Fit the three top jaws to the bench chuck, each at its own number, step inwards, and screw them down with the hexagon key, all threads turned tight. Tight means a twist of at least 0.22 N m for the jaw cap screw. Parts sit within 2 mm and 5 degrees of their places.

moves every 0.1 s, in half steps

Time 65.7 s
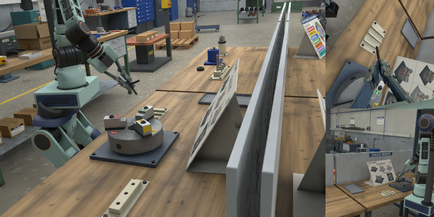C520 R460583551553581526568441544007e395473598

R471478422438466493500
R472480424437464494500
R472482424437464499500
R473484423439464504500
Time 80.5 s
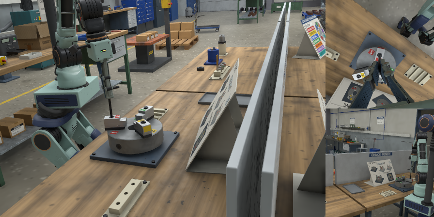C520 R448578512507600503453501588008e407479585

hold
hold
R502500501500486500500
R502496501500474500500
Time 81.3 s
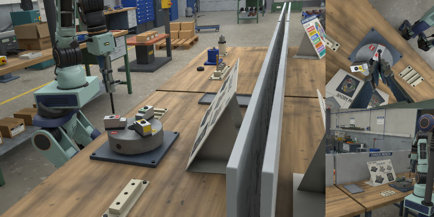C520 R451573514509600504438503578007e405478586

R563492540501460485500
R578498550499448479500
R576500549495448479500
R567500544495454479500
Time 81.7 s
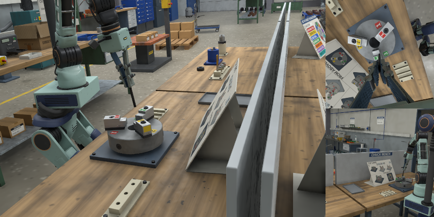C520 R465572523519598507417513554007e405477588

R549504532497466485500
R535506520498478490500
R517506511498490495500
R505506503499496497500
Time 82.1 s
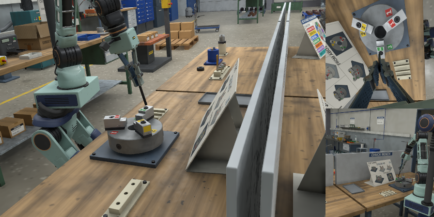C520 R473574528526596509410521538007e405477589

hold
hold
hold
R497504501504502500500
R497508501509502500500
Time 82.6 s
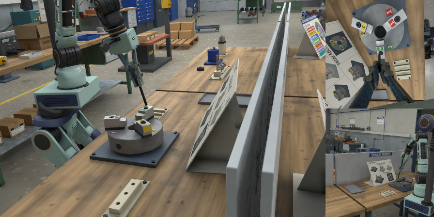C520 R473574528526596510410521538007e405478588

R498510499507502499500
R500508500
R499504502
hold
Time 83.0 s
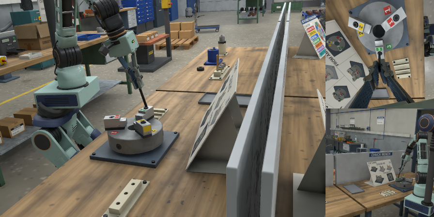C520 R473576528527596513410520540007e405478587

R496502500
R496502500501500503500
R504502500500500513500
R517500502496500525500
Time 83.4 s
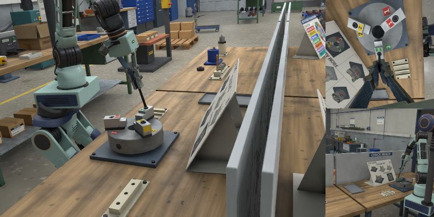C520 R472576528525596512410519540007e407479586

R525500504495500531500
R523502503495500527500
R515504501497500514500
R504504500
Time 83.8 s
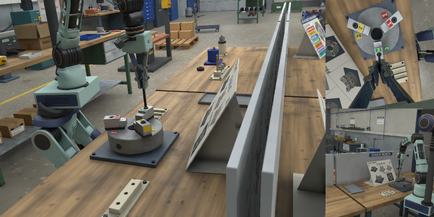C520 R478576529504600509408500539007e416483584

R500502500501500498500
hold
hold
hold
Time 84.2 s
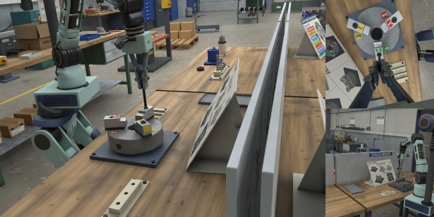C520 R477577529505599509408501539007e416483584

hold
R502502501500500500517
hold
hold
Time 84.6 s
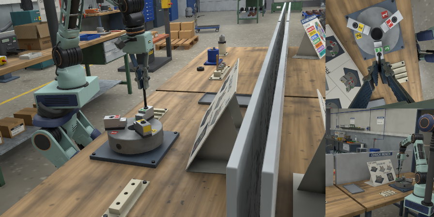C520 R478577529504599509408501539010e416483584

hold
hold
hold
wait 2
R497498489496500503500
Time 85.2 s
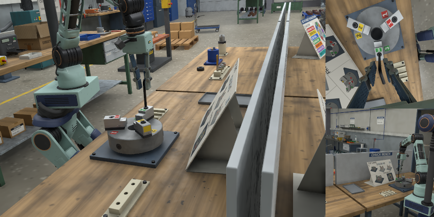C520 R478577529504600509408501539024e416483584

R491496477491500504500
R488490471483500507500
R484484474478500511500
R480482487481500515500
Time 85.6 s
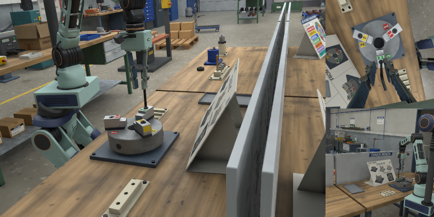C520 R475574523498600496408499539024e416482586

R477486501489500517476
R475492523501498516500
R477498540514494512500
R498500555524492501500
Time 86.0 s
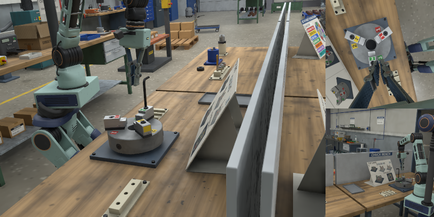C520 R470573530488599500407489536000e416481589

R521502559525492491500
R546502546519492481500
R562500523511492474500
R565500491498492474500
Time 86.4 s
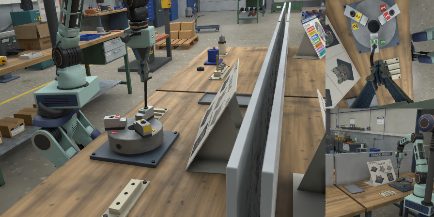C520 R480573537503599511404500529000e415481588

R556500462485492476500
R532500442476492485500
R504500432472492497500
R471500442475492509500
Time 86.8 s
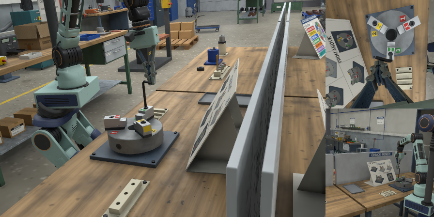C520 R485573525510599494403511522000e416481587

R448498457480494521500
R435498486492494528500
R435500516506492528500
R451502542518492521500
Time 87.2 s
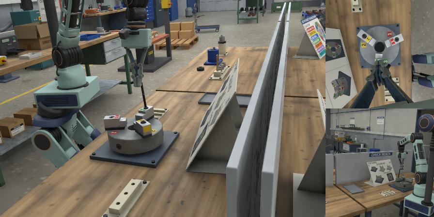C520 R473573523493599491402495517000e416481588

R473502560526494511500
R506502566528492499500
R534502561524492488500
R557500534516492479500
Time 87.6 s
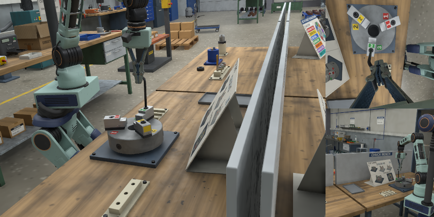C520 R475573537495599510401495509000e415481588

R569500507505492473500
R561502473491492475500
R545500449479492480500
R515498436473494491500
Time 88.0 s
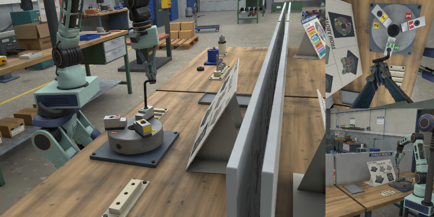C520 R486574532510599504401510503000e415481586

R485498434473494504500
R456500450477492517500
R440500473487492525500
R435500504500494527500
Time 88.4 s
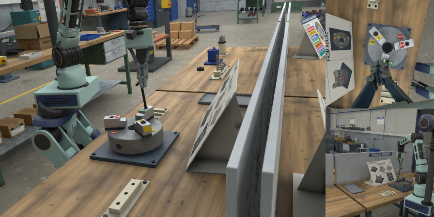C520 R479574521501599489400500496000e415481587

R441500530514494525500
R463502553523492517500
R491502565527492505500
R523502564527492492500
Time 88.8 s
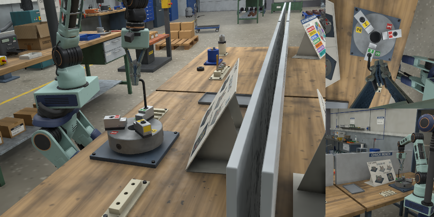C520 R471574533490599505401491488000e415481587

R549502548521492482500
R565502518508492475500
R565500489496492473500
R552500462484492478500e503500504
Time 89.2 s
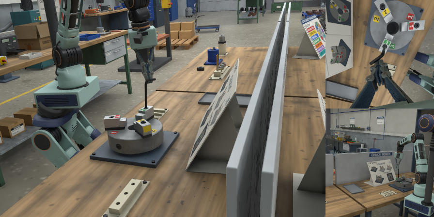C520 R483574536505599509402507483000e414481586

R531500440476494485500
R501498433472496497500
R469498439474500511500
R445498462484502521500
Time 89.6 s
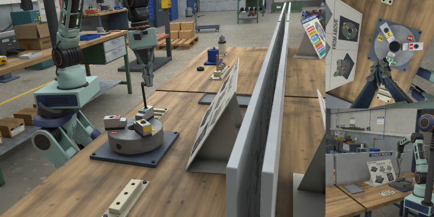C520 R482574522505599490402503478000e415481587

R434500488495502527500
R436500519507502526500
R451502547518502521500
R481502562525502508500
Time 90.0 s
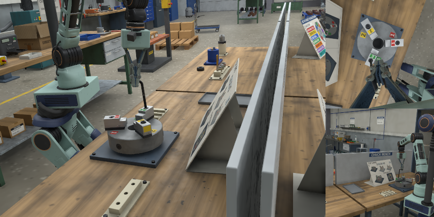C520 R470574528489599498403489479000e416481588

R508502567528502499500
R536502553523500487500
R559502533515500476500
R566502503500502473500
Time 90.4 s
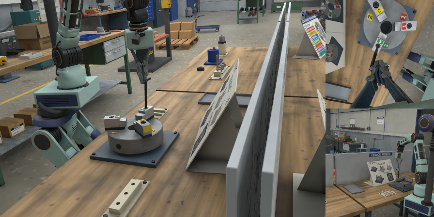C520 R479574537501599511402504479000e415481587

R563500474489502474500
R541498447480500483500
R513498432474500493500
R482498434472502506500
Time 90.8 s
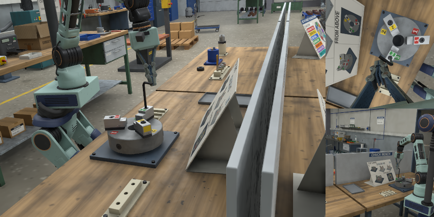C520 R486574526510599496403509478000e415482586

R455500452478502516500
R440500477490502524500
R432500505501502528500
R444500534515502524500
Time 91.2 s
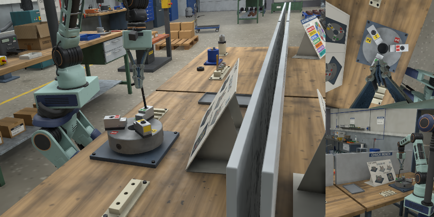C520 R473574523493599491403491479000e416481588

R464500556523502517500
R489502560524502506500
R510504555522500498500
R519502537515500492500
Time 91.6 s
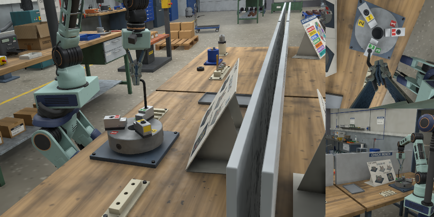C520 R471575535490599507403492478000e415481587

R521500520509502491500
R514500507
hold
hold
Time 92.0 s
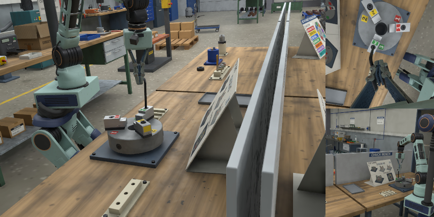C520 R474575537493599510402496479000e415481587

hold
R496482500
R494466499
R496460500
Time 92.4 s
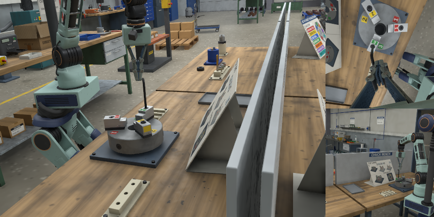C520 R473570536494599510402496479000e414481588

R503464499500500500533
R514476490497504496500
R523488478492508494500
R526500473489510492500
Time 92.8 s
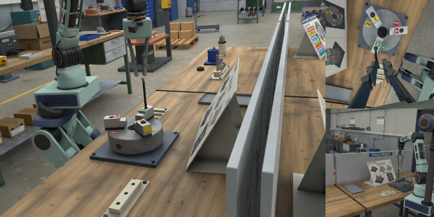C520 R476565533497600506402498483025e414480588

R525508474489508492500
R513524484
R503540495
R498546499
